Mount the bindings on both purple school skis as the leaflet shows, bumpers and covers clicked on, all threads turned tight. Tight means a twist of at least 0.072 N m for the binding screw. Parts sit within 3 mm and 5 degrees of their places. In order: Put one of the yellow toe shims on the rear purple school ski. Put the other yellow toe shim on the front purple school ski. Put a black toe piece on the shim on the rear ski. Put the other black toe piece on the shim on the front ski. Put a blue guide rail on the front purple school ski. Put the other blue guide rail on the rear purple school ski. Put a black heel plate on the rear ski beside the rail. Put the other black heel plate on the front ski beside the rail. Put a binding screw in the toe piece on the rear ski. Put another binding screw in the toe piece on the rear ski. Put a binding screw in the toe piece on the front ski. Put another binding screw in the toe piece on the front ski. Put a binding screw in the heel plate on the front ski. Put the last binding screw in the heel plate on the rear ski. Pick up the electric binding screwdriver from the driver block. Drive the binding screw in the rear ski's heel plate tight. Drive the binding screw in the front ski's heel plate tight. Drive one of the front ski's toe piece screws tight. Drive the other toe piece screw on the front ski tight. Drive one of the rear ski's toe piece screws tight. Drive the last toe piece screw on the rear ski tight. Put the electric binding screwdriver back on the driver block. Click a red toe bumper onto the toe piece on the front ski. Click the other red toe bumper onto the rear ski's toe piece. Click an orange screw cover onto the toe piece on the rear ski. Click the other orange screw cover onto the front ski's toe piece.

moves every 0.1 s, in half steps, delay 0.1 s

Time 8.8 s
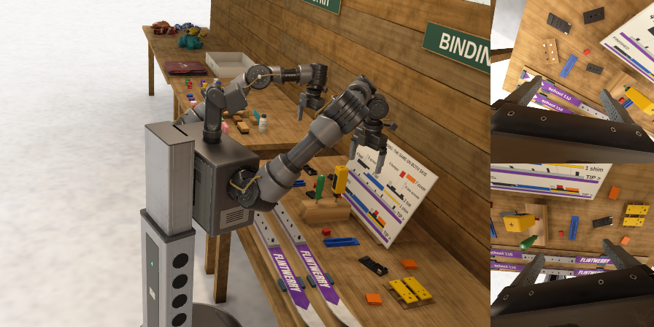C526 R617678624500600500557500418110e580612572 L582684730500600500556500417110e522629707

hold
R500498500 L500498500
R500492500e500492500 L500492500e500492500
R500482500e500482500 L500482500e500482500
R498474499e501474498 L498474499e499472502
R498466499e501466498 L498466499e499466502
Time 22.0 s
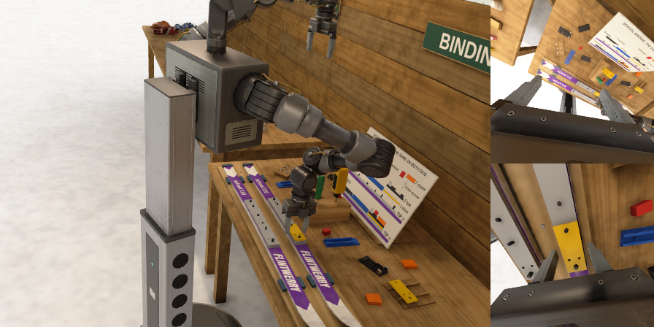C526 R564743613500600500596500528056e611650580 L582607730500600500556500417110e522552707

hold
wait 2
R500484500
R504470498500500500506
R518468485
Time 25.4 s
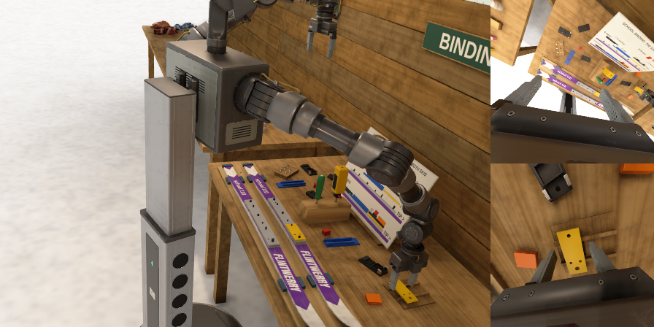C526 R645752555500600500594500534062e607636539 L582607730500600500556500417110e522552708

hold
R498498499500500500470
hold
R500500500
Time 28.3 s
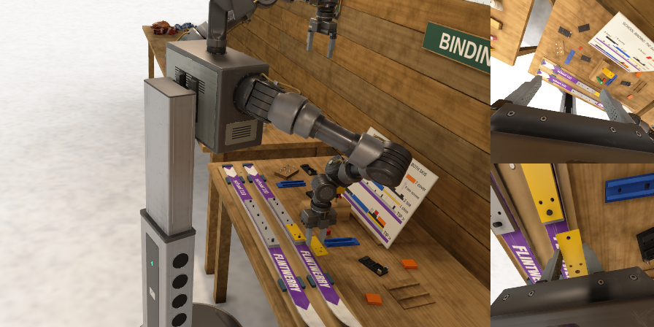C526 R571737592501600500595499530039e610640552 L582607730500600500556500417110e522551707

R382492563e508568702
R388494560500504500500e480570723
R396498555e457554739
R406502549e432526745
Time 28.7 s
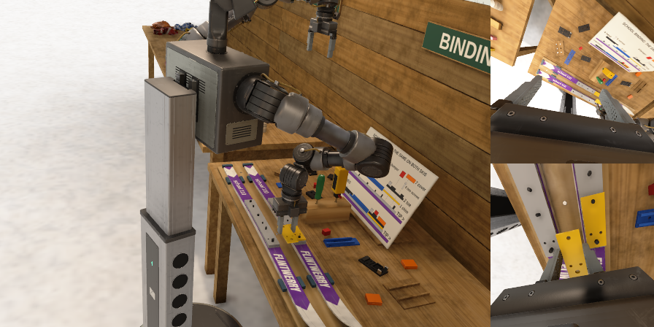C526 R548736604500600500596500528039e608653595 L582607730500600500556500417110e522552707

R435510536e436502683
R463520520e460504588
R484520507e484508519
hold
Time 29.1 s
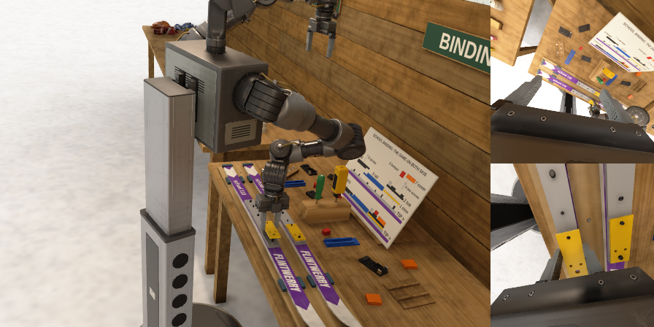C526 R539739610500600500596500528039e599655619 L582607731500600500556500417110e522552707

hold
hold
hold
hold
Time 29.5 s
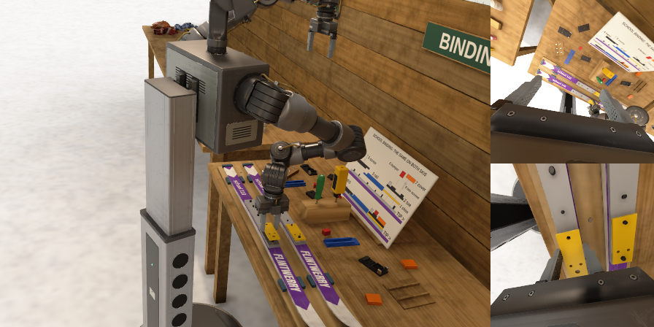C526 R539740609500600500596500528039e599655619 L582607730500600500556500417110e522552707

hold
hold
R499500497
R499504497
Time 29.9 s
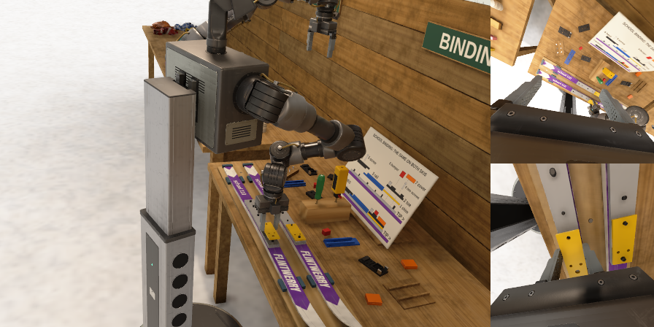C526 R539740609500600500596500528039e599655619 L582607730500600500556500417110e522552707

R498508499
R499512502
R500512500
R501512498
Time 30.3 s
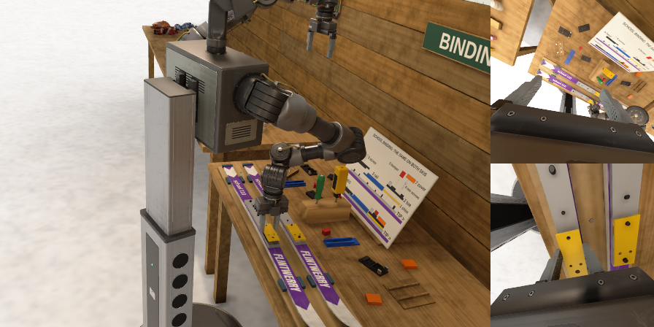C526 R539742609500600500596500528039e599657616 L582607730500600500556500417110e522552707

R501512498
R500510500
R500506500
hold
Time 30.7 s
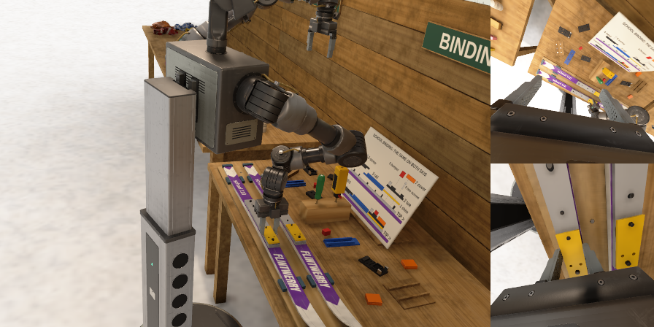C526 R539744609500600500596500528039e600658613 L582607730500600500556500417110e522552707

hold
hold
R500500500500500500517
hold
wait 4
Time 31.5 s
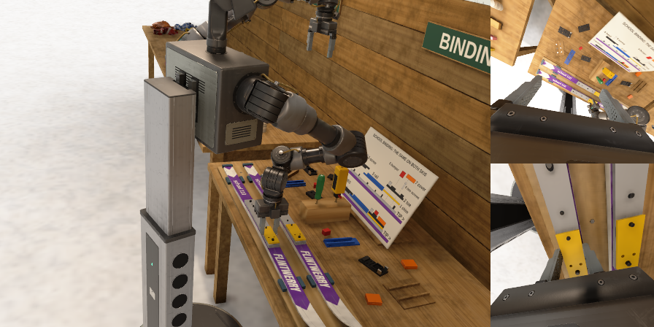C526 R539744609500600500596500528044e600658613 L582607730500600500556500417110e522552707

hold
hold
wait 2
R500484500
R505468499500500500508
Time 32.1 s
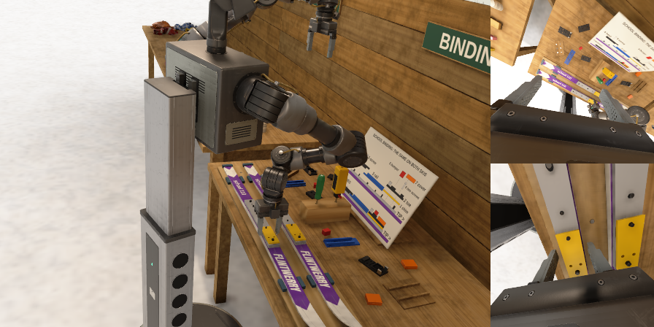C526 R539744609500600500596500528056e600657614 L582607730500600500556500417110e522552707

R528462491
R556468480500498500500
R587478470500494500500
R609486464500492500500
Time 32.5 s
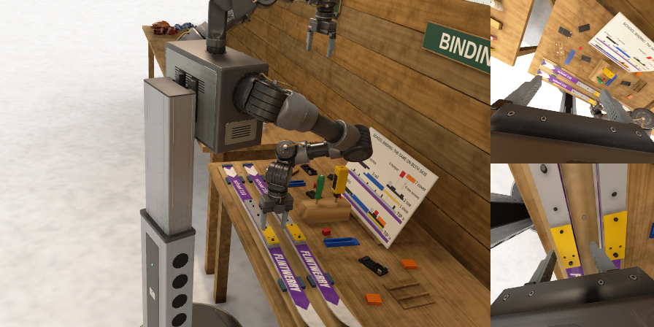C526 R546737607500600500596500529064e609648601 L582607731500600500556500417110e522552707

R626494463500490500500e543434277
R633498463500488500500e514440288
R634502465500486500500
R635504468500484500500
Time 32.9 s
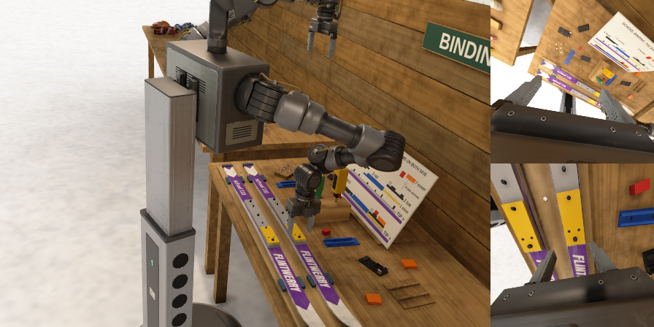C526 R572736599500600499593500536064e614636560 L582607729500600500556500417110e522552708

R634508470500484500500
R634512470501482498500
R637516469501482498500
R637520469500482500500e497484485
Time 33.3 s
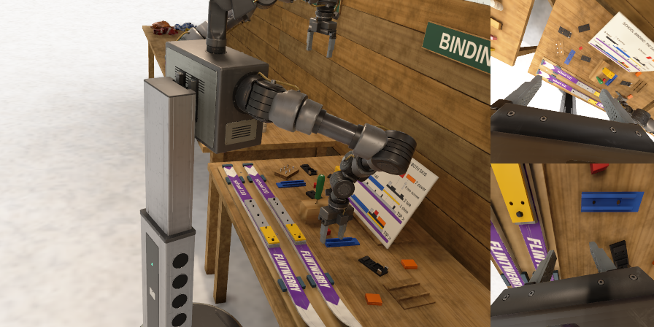C526 R600738593500600500589500546064e611629545 L582607730500600500556500417110e522552708

R629524474500484500500e504490505
R620526478501484498500e508500521
R594526483501488498500e507506523
R562522490499492497500e506512522
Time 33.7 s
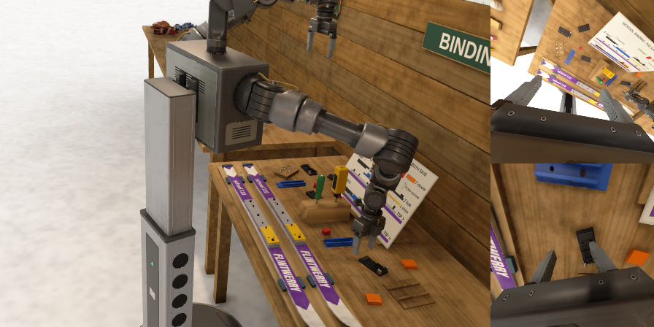C526 R626743588500600500583500556064e612628548 L582607730500600500556500417110e522552707

R531516495
hold
R500500500500500500500
R497500501
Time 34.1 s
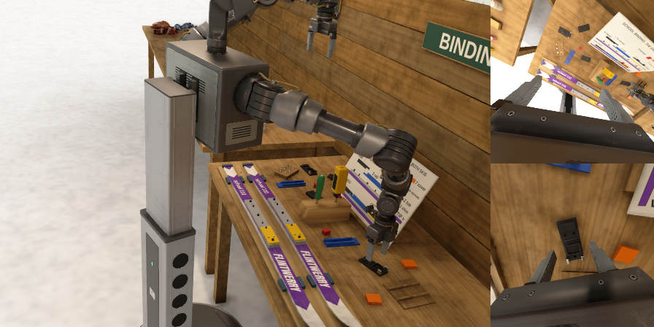C526 R632745587500600500582500558064e612630550 L582607730500600500556500417110e522552707

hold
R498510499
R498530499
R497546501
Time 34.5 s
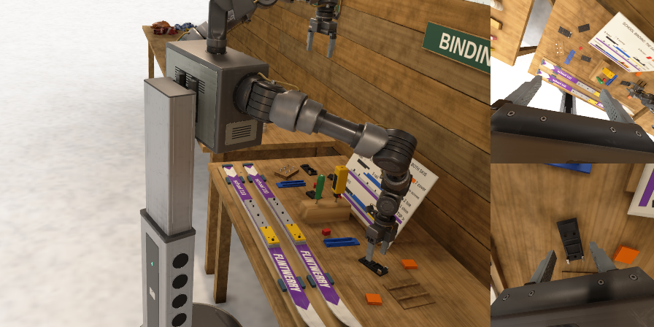C526 R631747586500600500582500558064e612631551 L582607730500600500556500417110e522552707

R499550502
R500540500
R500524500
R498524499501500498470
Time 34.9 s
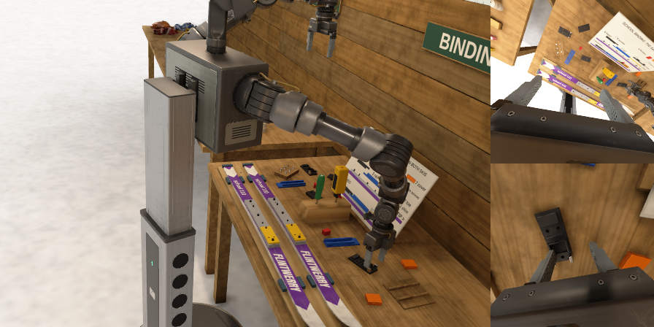C526 R631753587500600499582501558064e612636554 L581607730500600500556500417110e522552707

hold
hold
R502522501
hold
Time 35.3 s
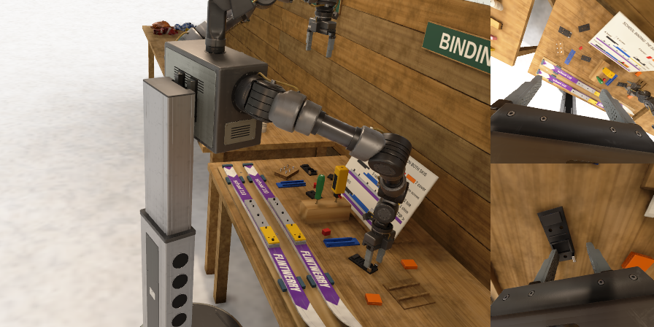C526 R630753586498600498582503558039e612636554 L581607730500600500556500417110e522552707

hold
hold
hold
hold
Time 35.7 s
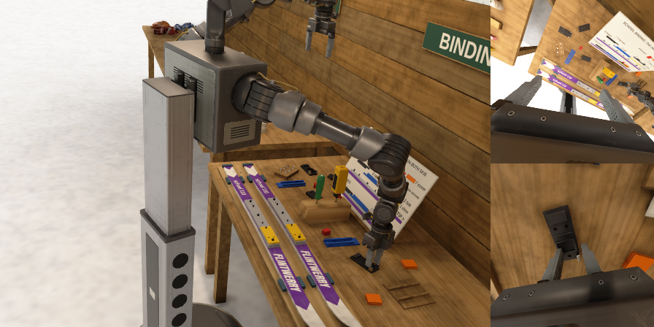C526 R630753586499600498582502558035e612636554 L581607730501600500556500417110e522552707

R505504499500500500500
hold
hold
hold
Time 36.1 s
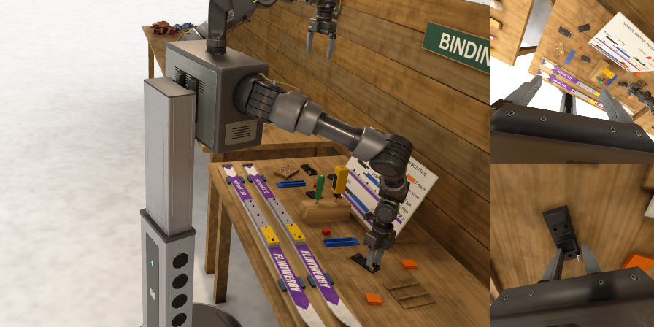C526 R631753586497600497582504558034e613635554 L582607730500600500556500417110e522552707

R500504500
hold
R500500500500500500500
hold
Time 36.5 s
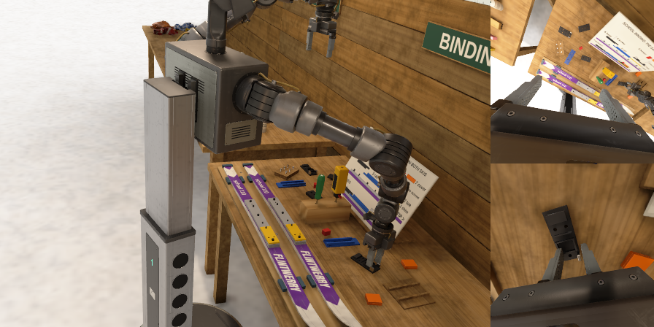C526 R631753586498600497582503558034e613635554 L582607730500600500556500417110e522552707

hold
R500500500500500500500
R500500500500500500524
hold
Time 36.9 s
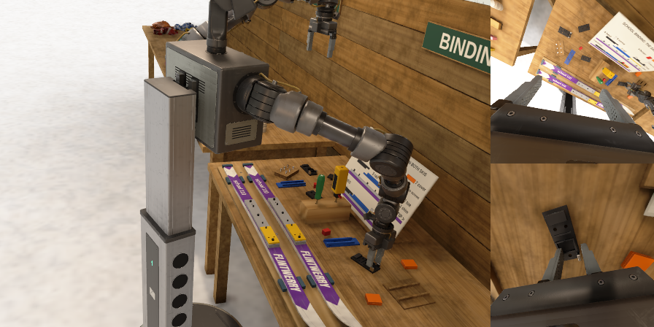C526 R631753586498600497582503558034e613635554 L582607730500600500556500417110e522552707

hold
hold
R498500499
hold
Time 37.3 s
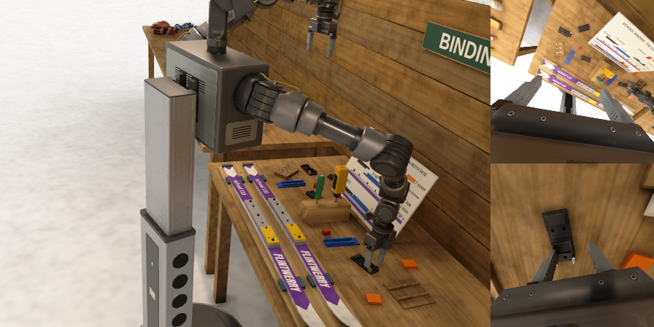C526 R631753586498600497582503558058e612635554 L582607730500600500556500417110e522552707

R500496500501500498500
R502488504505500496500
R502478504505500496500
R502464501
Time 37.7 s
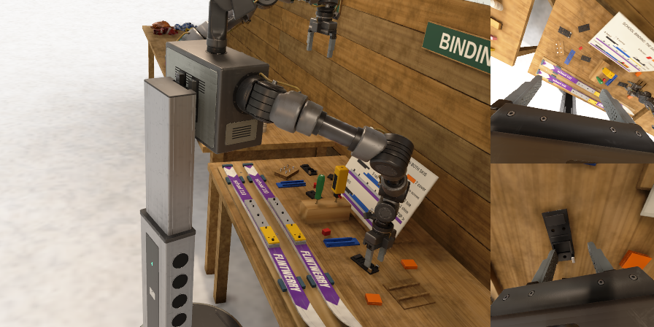C526 R631751586500600499582500558058e612634552 L582607730500600500556500417110e522552707

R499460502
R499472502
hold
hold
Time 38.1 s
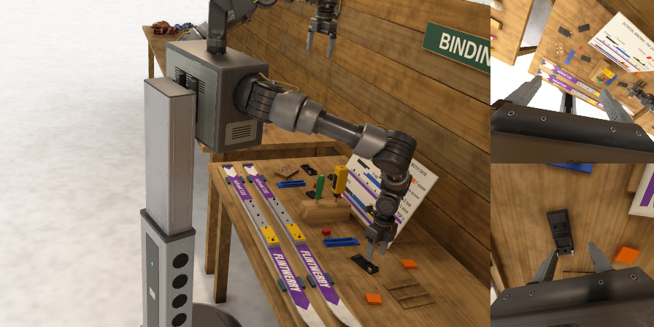C526 R631745587500600500582500558058e612630549 L582607730500600500556500417110e522552707

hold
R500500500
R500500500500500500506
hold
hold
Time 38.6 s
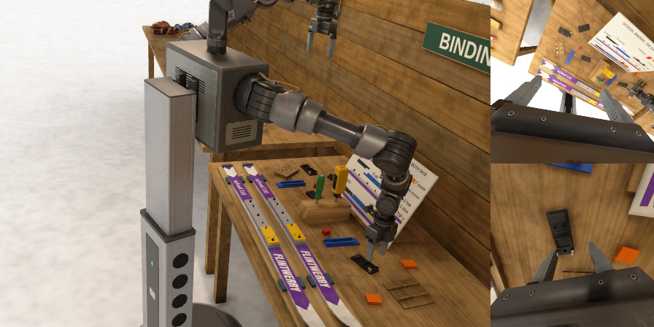C526 R631745586500600500582500558058e612630550 L582607730500600500556500417110e522552707

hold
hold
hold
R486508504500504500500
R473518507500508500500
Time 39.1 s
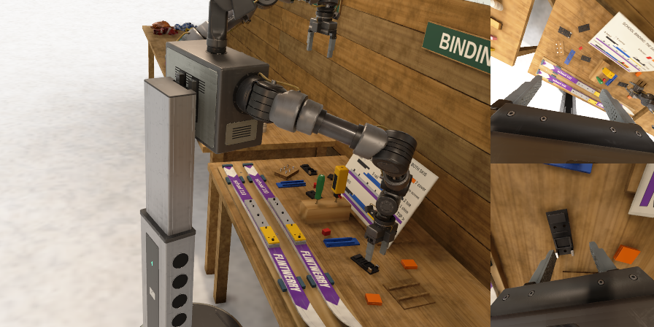C526 R631746587500600500582500557064e612631550 L582607730500600500556500417110e522552707

R464532509500510500500
R467542508500508500500
R480542507
R492534502
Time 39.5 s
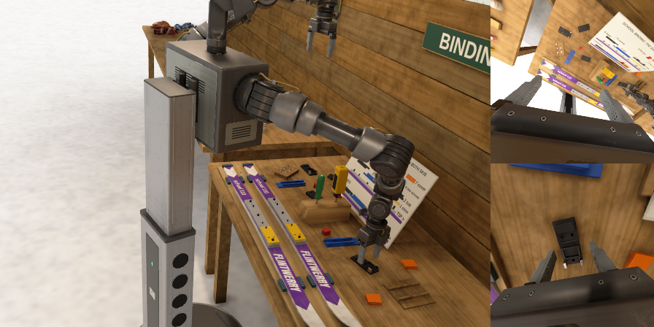C526 R625753588500600500585500553064e611636551 L582607730500600500556500417110e522552707

R499520502
hold
hold
R498498499500502500470
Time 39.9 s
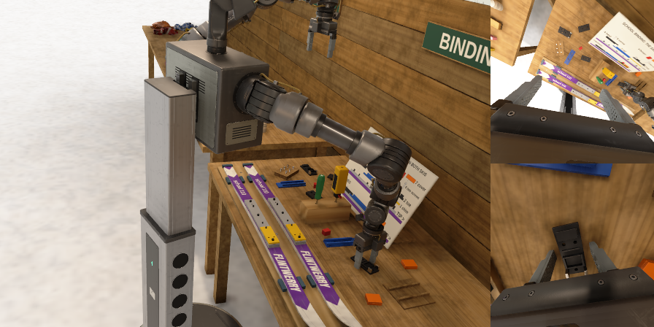C526 R624756589500600500585500553064e611638552 L582607730500600500556500417110e522552707

hold
hold
hold
hold
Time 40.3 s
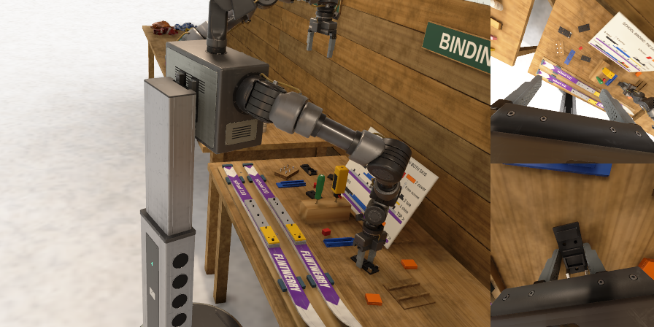C526 R624756589500600500586500552041e611638552 L582607730500600500556500417110e522552707

hold
hold
R500500500500500500492
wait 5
R500484500500496500500
R500466500500488500500
R495446501500468500500e506458485
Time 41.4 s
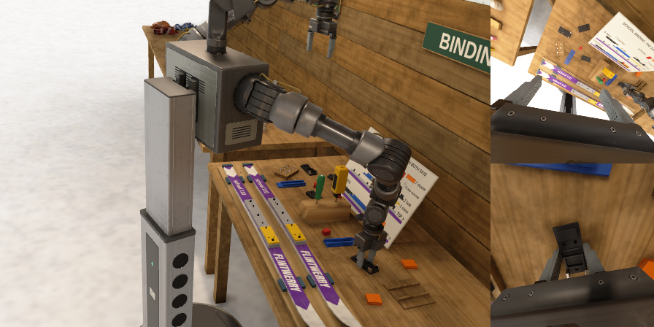C526 R624754588500600500585500553041e611636551 L582607730500600500556500417110e522552707

R484438507500446500500e508448486
R467438513500426500500e505456484
R451446520502414501500e498476483
R443456522499408502500
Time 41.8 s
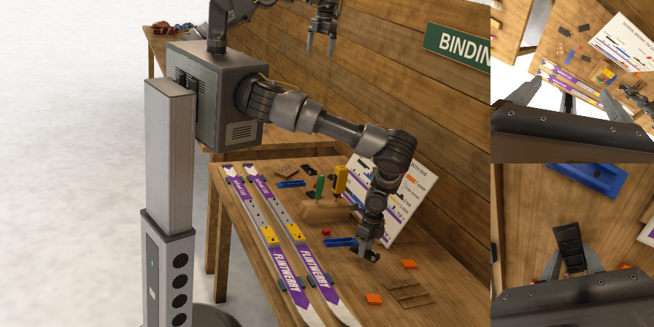C526 R620742590501600500556500583041e612628547 L582607730500600500556500417110e522552707

R439468524499408502500
R435476527500406500500
R435482527500406500500
R436486525499406502500e504510516
